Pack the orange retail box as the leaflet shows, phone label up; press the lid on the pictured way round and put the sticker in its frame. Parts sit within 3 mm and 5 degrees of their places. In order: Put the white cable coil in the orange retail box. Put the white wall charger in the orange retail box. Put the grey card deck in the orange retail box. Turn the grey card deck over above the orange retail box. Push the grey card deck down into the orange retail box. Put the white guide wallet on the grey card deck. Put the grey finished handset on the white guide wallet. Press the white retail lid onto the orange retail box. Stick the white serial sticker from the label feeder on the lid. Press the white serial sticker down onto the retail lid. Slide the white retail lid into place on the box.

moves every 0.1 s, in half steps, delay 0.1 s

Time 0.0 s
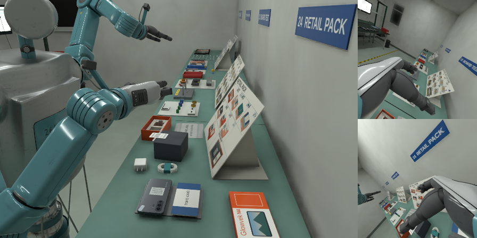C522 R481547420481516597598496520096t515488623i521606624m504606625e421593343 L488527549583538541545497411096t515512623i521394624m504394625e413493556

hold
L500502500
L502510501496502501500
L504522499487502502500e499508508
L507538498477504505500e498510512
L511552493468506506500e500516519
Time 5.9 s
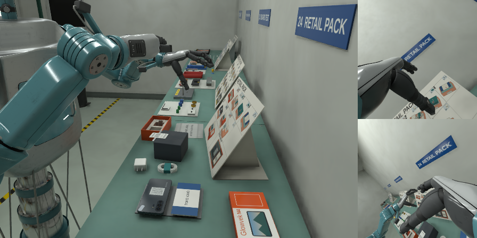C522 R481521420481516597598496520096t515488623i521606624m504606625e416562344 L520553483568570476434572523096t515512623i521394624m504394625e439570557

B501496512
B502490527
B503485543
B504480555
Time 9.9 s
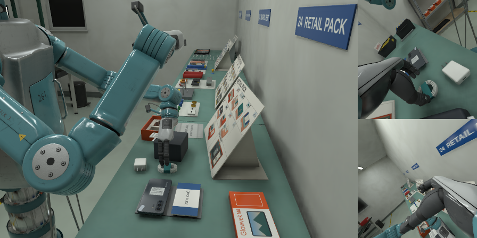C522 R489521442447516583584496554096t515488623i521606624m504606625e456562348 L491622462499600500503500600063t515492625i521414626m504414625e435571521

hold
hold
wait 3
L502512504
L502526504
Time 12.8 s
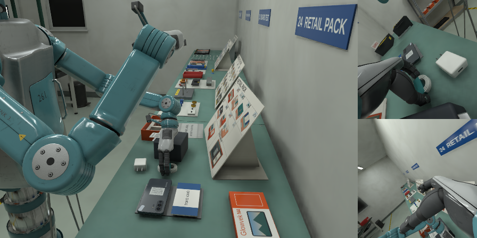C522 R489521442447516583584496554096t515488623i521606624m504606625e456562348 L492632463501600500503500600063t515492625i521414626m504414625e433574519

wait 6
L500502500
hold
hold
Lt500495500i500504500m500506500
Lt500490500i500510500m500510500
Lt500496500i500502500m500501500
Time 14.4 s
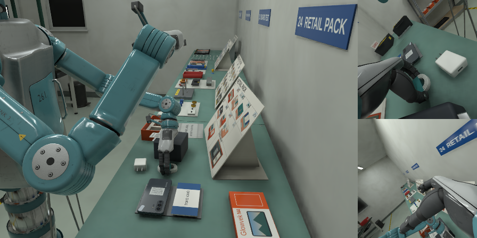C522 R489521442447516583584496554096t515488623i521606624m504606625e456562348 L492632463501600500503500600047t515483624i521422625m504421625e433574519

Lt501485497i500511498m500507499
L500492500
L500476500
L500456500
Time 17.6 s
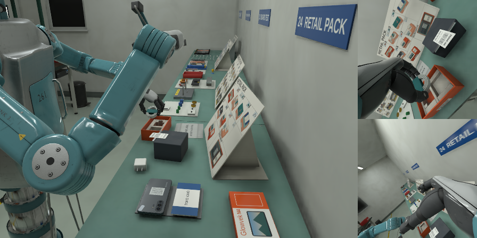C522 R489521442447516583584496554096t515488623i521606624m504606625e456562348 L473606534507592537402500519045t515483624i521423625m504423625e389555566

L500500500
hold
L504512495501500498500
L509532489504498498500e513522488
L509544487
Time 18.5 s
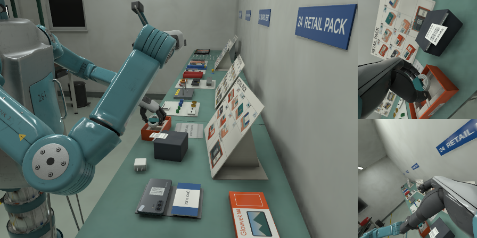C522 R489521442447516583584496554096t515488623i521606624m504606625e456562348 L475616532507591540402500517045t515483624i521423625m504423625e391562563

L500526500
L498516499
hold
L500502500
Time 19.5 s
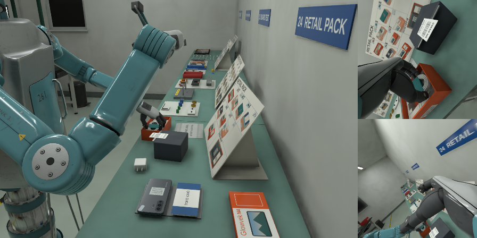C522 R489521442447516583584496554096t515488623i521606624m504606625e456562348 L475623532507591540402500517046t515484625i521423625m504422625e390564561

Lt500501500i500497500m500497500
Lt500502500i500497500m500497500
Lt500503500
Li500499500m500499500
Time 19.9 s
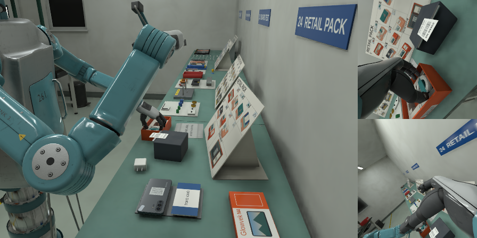C522 R489521442447516583584496554096t515488623i521606624m504606625e456562348 L475623532507591540402500517051t515486625i521420625m504420625e390564561

L500492500
L500478500
L500460500
L500440500
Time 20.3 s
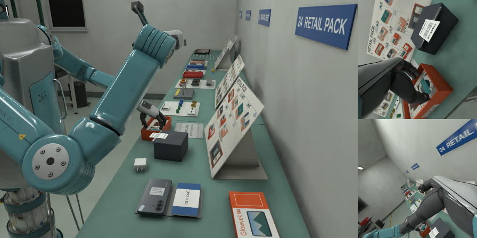C522 R489521442447516583584496554096t515488623i521606624m504606625e456562348 L475620532507591540402500517054t515488625i521419625m504419625e390564562

L500432500
L500434500
L500452500500500500500
L500478500
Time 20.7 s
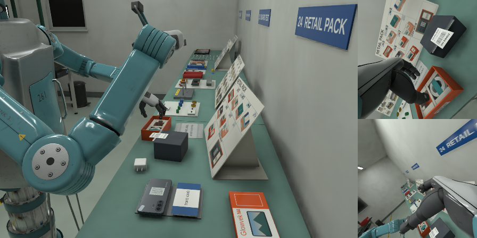C522 R489521442447516583584496554096t515488623i521606624m504606625e456562348 L475607532508591540402501518054t515488625i521419625m504419625e391558564

hold
hold
L498496469502504501500t500502500i500497500m500497500
L494494437503510505500t500504500i500495500m500496500
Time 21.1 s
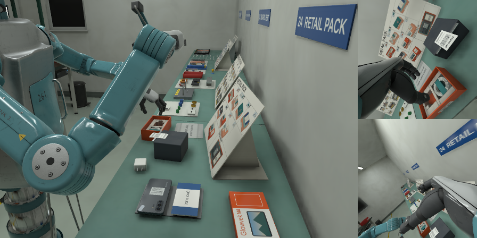C522 R489521442447516583584496554096t515488623i521606624m504606625e456562348 L475604532508591540402501518054t515488625i521419625m504419625e392557565

L490496417502520507500m500496500
L489498416500528506500
L488502426497534503500
L490504438493538502500e508498499
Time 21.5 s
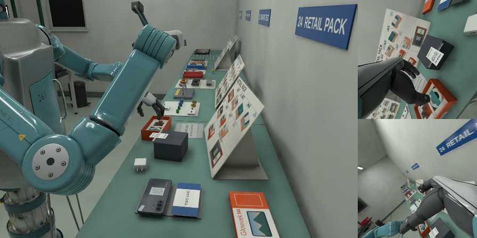C522 R489521442447516583584496554096t515488623i521606624m504606625e456562348 L473603516510591540405496531062t515492625i521414625m504415625e398564560

L490508438490548502500e499488507
L488510434487558502500e495486509
L490512433483562501500e496486510
L490516433482564503500
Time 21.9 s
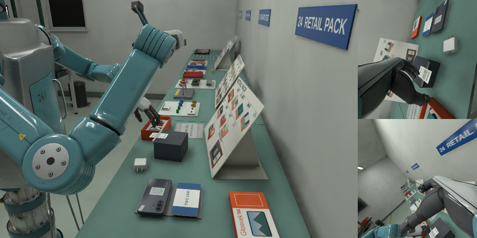C522 R489521442447516583584496554096t515488623i521606624m504606625e456562348 L471605501521593529422498562062t515492625i521414625m504414625e399563560

L491520431483564507500
L492524427487564512500
L494530418492560522500
L497536412495554530500
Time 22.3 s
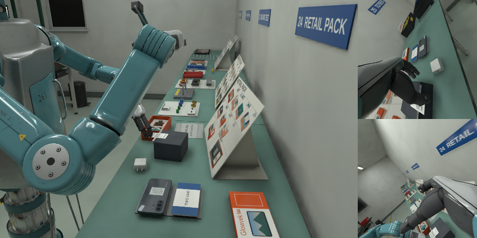C522 R489521442447516583584496554096t515488623i521606624m504606625e456562348 L470609485524597507459504591062t515492625i521414625m504414625e404562559

L497536418498544533500
L497530434501534530500
L496516462500518518500
hold
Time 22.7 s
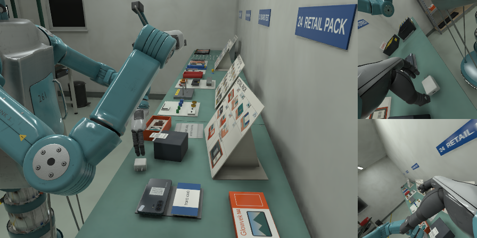C522 R489521442447516583584496554096t515488623i521606624m504606625e456562348 L468617468503600500491500600062t515492625i521414625m504414625e421567546

hold
hold
L500522500
L500540500502500501500
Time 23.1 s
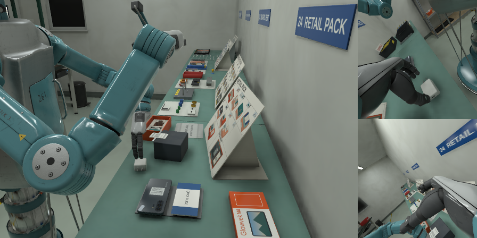C522 R489521442447516583584496554096t515488623i521606624m504606625e456562348 L468617466500600500493500600062t515492625i521414625m504414625e422567544

L499542502
L500534503
L500530500
L500526500
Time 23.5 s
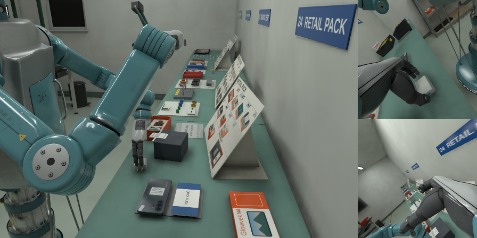C522 R489521442447516583584496554096t515488623i521606624m504606625e456562348 L468625467499600500493500600062t515492625i521414625m504414625e421570542

L500516500
hold
hold
hold
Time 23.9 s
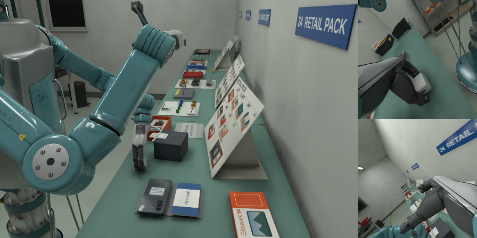C522 R489521442447516583584496554096t515488623i521606624m504606625e456562348 L468629466500600500493500600063t515492625i521414625m504413625e421571541

Lt500494500i500505500m500506500
Lt500489500i500511500m500511500
Lt500496500i500502500m500501500
Lt501491499i500505499m500503499
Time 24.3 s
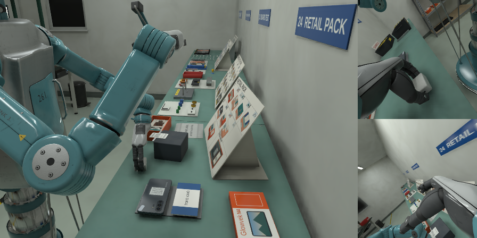C522 R489521442447516583584496554096t515488623i521606624m504606625e456562348 L468629466500600500493500600051t515485625i521420626m504418625e421571541

Lt501485497i499508499m500504499
Lt502480496i499513498m500507499
hold
Lt502480496i500518497m500510499
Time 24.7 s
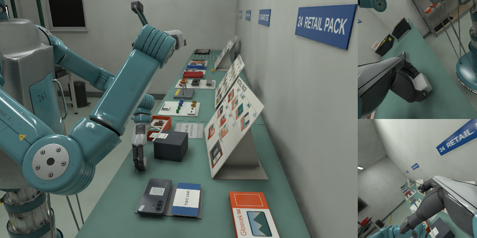C522 R489521442447516583584496554096t515488623i521606624m504606625e456562348 L468629467500600500493500600045t515480624i521420625m504419625e420571542

hold
Lt501479495
L499496502
L499480502
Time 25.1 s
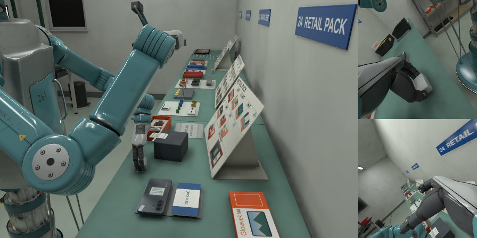C522 R489521442447516583584496554096t515488623i521606624m504606625e456562348 L468629466500600500493500600044t515481624i521422625m504421625e420571542

L502458501t501480496i499515498m500507499
L502438501500498500500t501481496i499514498
L503434508500486500500t501482496i500513498m500506499
L503442524500468500500t501483497i500512498m501505499
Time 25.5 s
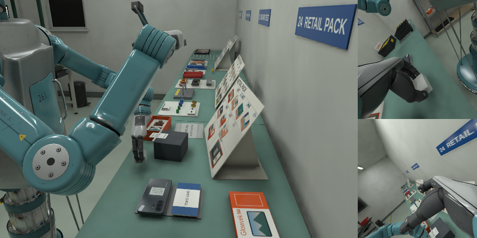C522 R489521442447516583584496554096t515488623i521606624m504606625e456562348 L468619467500600500491500600045t515482624i521422625m504421625e421568544

L505454534500456500500t501484497
L504464538500452500500t501485497i500511498
L505470539500452500500m500505499
L506474542500452500500
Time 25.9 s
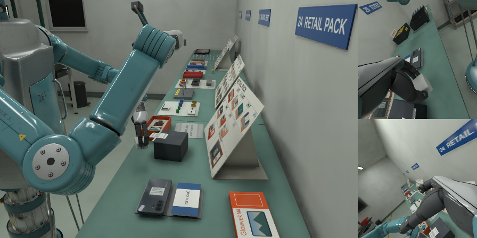C522 R489521442447516583584496554096t515488623i521606624m504606625e456562348 L469609474500600500460500592045t515482624i522422625m505421625e416564551

L506476545500450500500t501484497
L508478549500450500500
L506482551500452500500t502482497i499512499
L508484549500454500500
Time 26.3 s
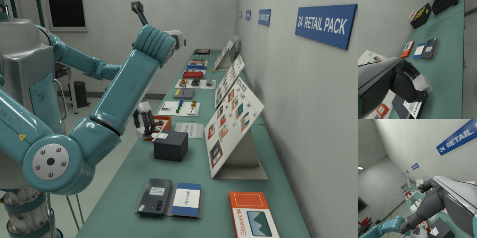C522 R489521442447516583584496554096t515488623i521606624m504606625e456562348 L470604485500600500430500571045t515482624i522422625m504421625e409562557

L508484552500454500500
L508486555500454500500t501484497
L508488558500452500500
L508490560500452500500t501485497i500511498
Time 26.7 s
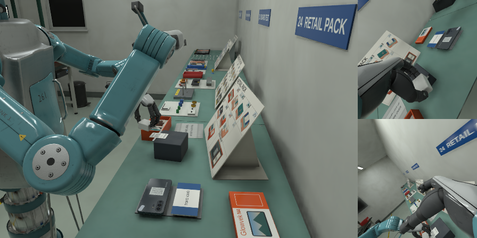C522 R489521442447516583584496554096t515488623i521606624m504606625e456562348 L472601496500600500410500543045t515482624i521422626m504421625e402559561

L507492559500452500500e481484513
L508492558500452500500
L509494556500454500500
L507496556502454501500
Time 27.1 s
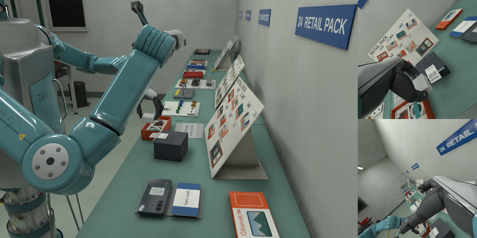C522 R489521442447516583584496554096t515488623i521606624m504606625e456562348 L473599509500600499400500508045t515482624i522422625m504421625e398556564

L508498558503452500500
L510498559501452498500
L508502558500452500500
L508502558500452500500
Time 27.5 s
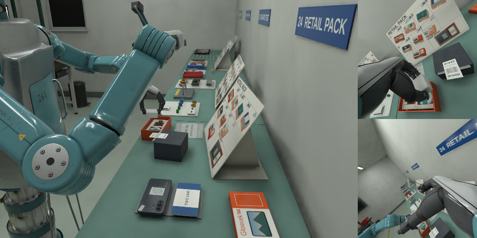C522 R489521442447516583584496554096t515488623i521606624m504606625e456562348 L475599522500600500404500472045t515482624i522422625m504421625e396556564

L508504555502454501500
L506506553502454501500
L506508551501454498500
L506510551501452498500
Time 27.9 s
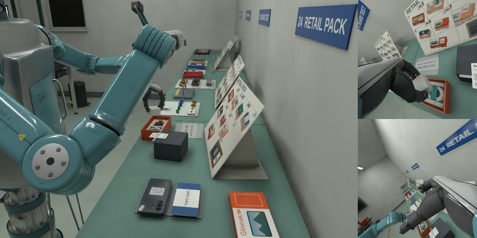C522 R489521442447516583584496554096t515488623i521606624m504606625e456562348 L476600534500600500420500441045t515482624i522422625m504421625e397557564

L506512548500452500500e518510489
L507516543500452500500e522512487
L506518542502452501500e522516484
L505522539502452501500e523520480
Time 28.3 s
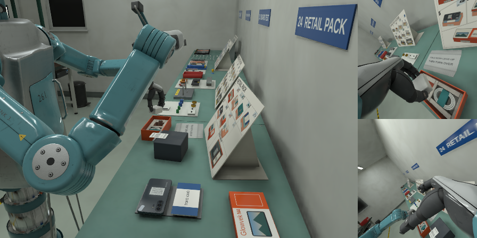C522 R489521442447516583584496554096t515488623i521606624m504606625e456562348 L477603544500600499446500416045t515482624i522422625m504421625e400560561

L507522538501452498500e523518480
L505520534501454498500
L503514527502466501500
hold
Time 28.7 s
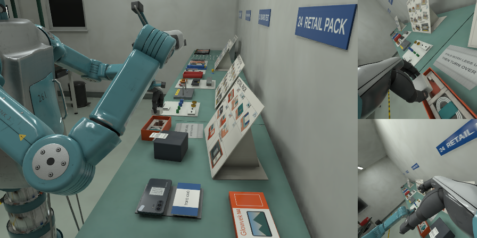C522 R489521442447516583584496554096t515488623i521606624m504606625e456562348 L478608552500600500478500402045t515482624i522422625m504421625e405564557

hold
L498500499501500498500t502484497
hold
hold
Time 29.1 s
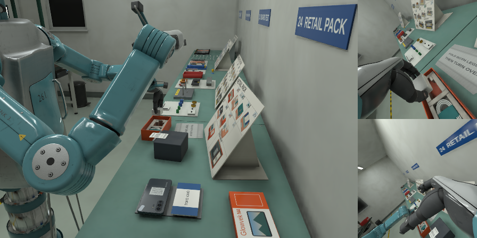C522 R489521442447516583584496554096t515488623i521606624m504606625e456562348 L478608552500600500481501402045t515482624i522422625m504421625e406564556

L500512500505500491500
L498524499512498484500
L497530497514498481500
L498530496513498479500
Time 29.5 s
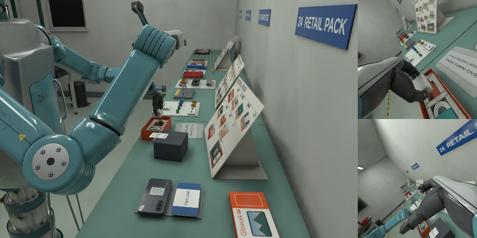C522 R489521442447516583584496554096t515488623i521606624m504606625e456562348 L478611553508599506483508402045t516482624i522422625m504421625e404566556

L498532496511498481500
L498530496510498485500
L498526499507498492500
L500522500
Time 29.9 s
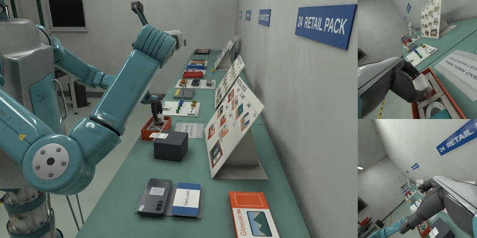C522 R489521442447516583584496554096t515488623i521606624m504606625e456562348 L478618552520597515486518403045t516482624i522422625m504421625e401570555

L496514499
L493506496
L495502496496500505500
L498502499494500510500
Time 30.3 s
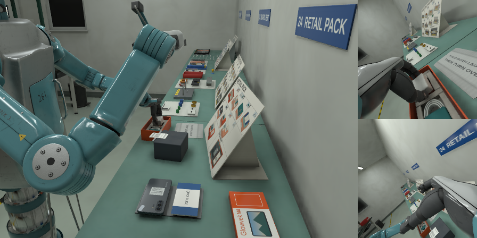C522 R489521442447516583584496554096t515488623i521606624m504606625e456562348 L477620552520597515486518403045t516482624i522422625m504421625e400571554

L504504501490500515500
L507506504489500519500
L509506505487500521500
L507506504489500519500
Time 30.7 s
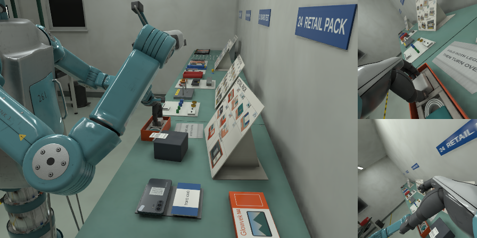C522 R489521442447516583584496554096t515488623i521606624m504606625e456562348 L478622552508599507484508402045t516482624i522422625m504421625e403571553

L506508502492500512500
L505510504496500507500
hold
hold
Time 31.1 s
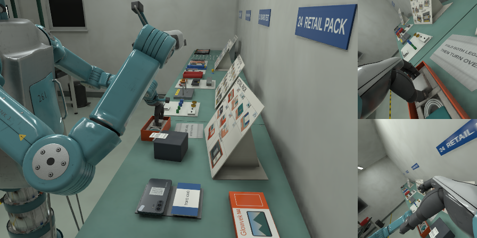C522 R489521442447516583584496554096t515488623i521606624m504606625e456562348 L479624552499600502484502401045t516482624i522422625m504422625e406571552

hold
Lt501492499i499505499m500502499
Lt499500500i500500501m500501500
Lt500501500i500499500m500499500
Lt500501500i500499500m500498500
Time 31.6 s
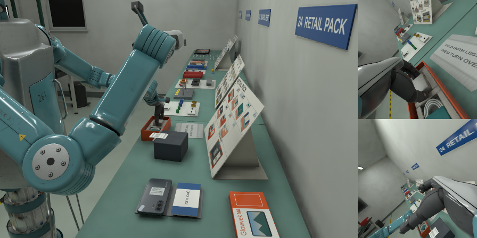C522 R489521442447516583584496554096t515488623i521606624m504606625e456562348 L479623552499600502484502401047t515484624i521421626m504421625e406571552

Lt500502500i500498500m500497500
Lt500502500i500497500m500497500
Lt500503500i500497500
Lt500503500i500499500m500500501
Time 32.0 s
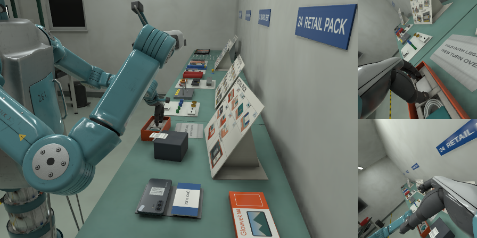C522 R489521442447516583584496554096t515488623i521606624m504606625e456562348 L479623553499600502484502401052t515486624i522419626m504418625e406571552

L500492500m500501500
L500478500m500501500
L500458500e505480512
L500436500
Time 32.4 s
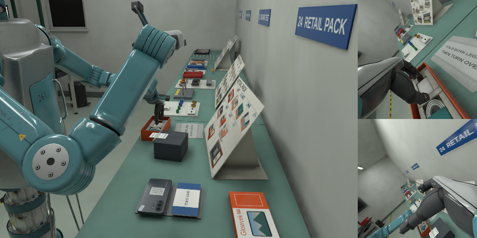C522 R489521442447516583584496554096t515488623i521606624m504606625e456562348 L479620552499600502484502401054t515488624i522418626m504419625e406570552

L500428500
L500432500
L500450500
L500476500
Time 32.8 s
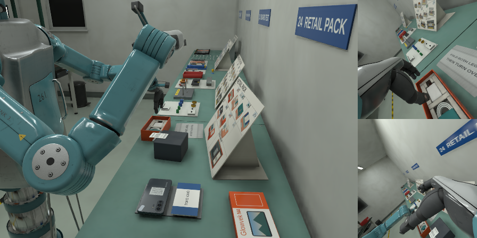C522 R489521442447516583584496554096t515488623i521606624m504606625e456562348 L479606553500600502484502401054t515488624i522418626m504419625e408565555

hold
hold
hold
R499498502502500501500
R495494503506498508500
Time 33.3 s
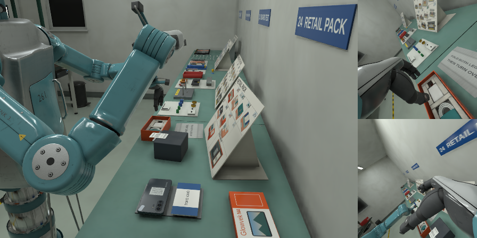C522 R489521442447516583584496554096t515488623i521606624m504606625e456562348 L479604553499600502484502401054t515488624i522418626m504419625e408564556

R491486508514496520500
R485476511525494535500e492516506
R480466511535492552500e488524505
R481458507543488567500e484532512
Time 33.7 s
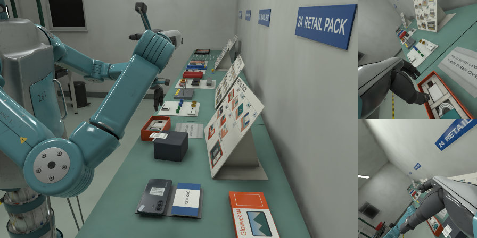C522 R486516444443494582582505557096t515488623i521606624m504606625e455564349 L479604553499600502484502401054t515488624i522418626m504419625e408564556

R490454499551482582500e480538517
R504452490558476598500e473542519
R518462479561472612500e467548522
R536478468566466622500e462552522
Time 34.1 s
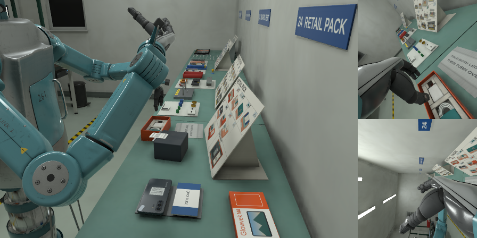C522 R486504442459431560560529575096t515488623i521606624m504606625e451572352 L479604553499600502484502401054t515488624i522418626m504419625e408564556

R554502462570460630500
R567534463572454637500
R572570470576450641500
R564602482578450642500
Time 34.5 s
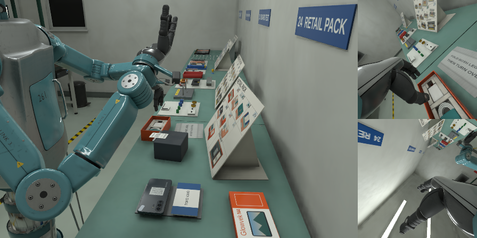C522 R501506433537408514504516599096t515488623i521606624m504606625e442583356 L479604553499600502484502401054t515488624i522418626m504419625e408564556

R549628495577452639500
R528646511576454635500e442538524
R502652525574460631500e442532521
R477646536569466621500e445526521
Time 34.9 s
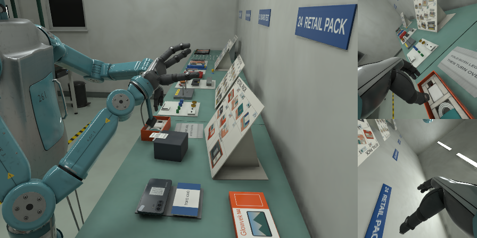C522 R513537433598482506486451586096t515488623i521606624m504606625e429592362 L479604553499600502484502401054t515488624i522418626m504419625e408564556

R457632540563472611500e447524518
R443614541554476600500e454518516
R440592538546480588500e460514513
R443570532536486571500e467510511
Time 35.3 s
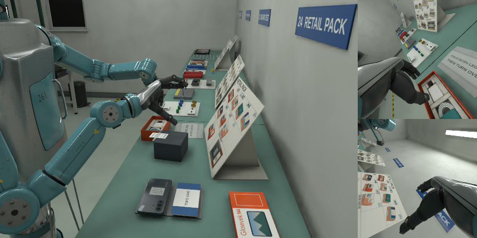C522 R502567442580551533526422557096t515488623i521606624m504606625e417598366 L479604553499600502484502401054t515488624i522418626m504419625e408564556

R452550524526490555500
R466532518517492539500
R481518510508496521500
R493506502502498507500
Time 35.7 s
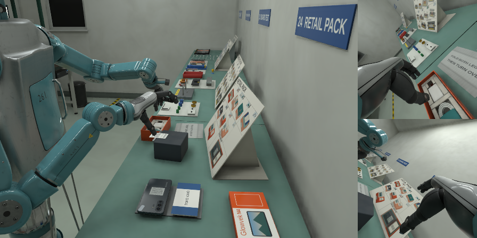C522 R491578447554569548551428547096t515488623i521606624m504606625e411599368 L479604553499600502484502401054t515488624i522418626m504419625e408564556

hold
hold
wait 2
Lt500504501i499495501m500507497
Lt500512501i497487501m500525485
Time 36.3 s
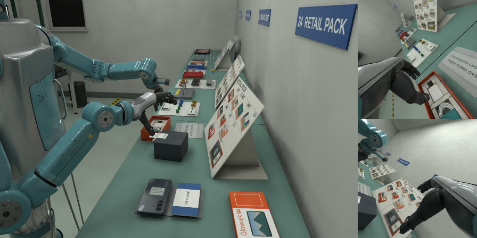C522 R491578447553570549551428547096t515488623i521606624m504606625e411599368 L479604553499600502484502401054t515488624i522418626m504419625e408564556

Lt500519499i495482499m501535465
Lt500519498i495482497m502528458
Lt500513498m502513466
Lm501504483
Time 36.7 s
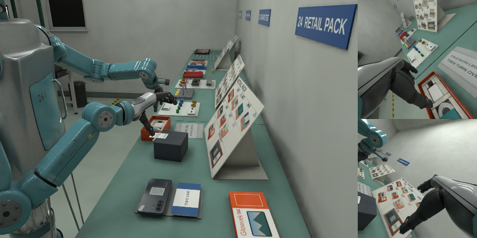C522 R491578447553570549551428547096t515488623i521606624m504606625e411599368 L479604553499600502484502401064t515505624i517400625m505453593e408564556

Lm500501493
Lt500501500
hold
Ri499500500m500490500
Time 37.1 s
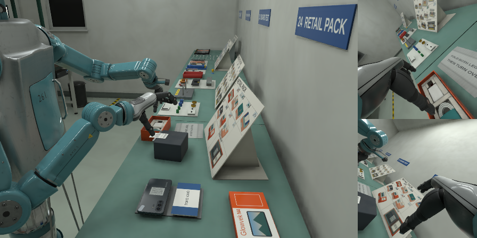C522 R491578447553570549551428547096t515488623i521606624m504606625e411599368 L479604553499600502484502401072t515512623i516394624m506456575e408564556

Ri497500500m500466493
Ri495500500m501445471
Ri495500500m502450457
Rm502472461
